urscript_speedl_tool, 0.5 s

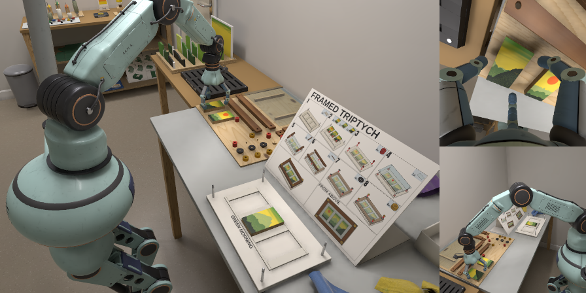R -35 630 1203, 0 100 0, 38 0 -92, 95, tips 0 -56 147, 48 27 146, -48 27 146. Base. Camera 1478, 0 59 81, 100 1 0

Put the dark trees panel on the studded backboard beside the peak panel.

speedl(in_tool([-0.001, 0.000, 0.028, 0.00, 0.00, 0.00]), a=5)
rq_move(85)
set_thumb([0.000, 0.000, 0.000])
set_index([0.000, 0.000, 0.000])
set_middle([0.000, 0.000, 0.000])
set_base([0.000, 0.000, 0.000])
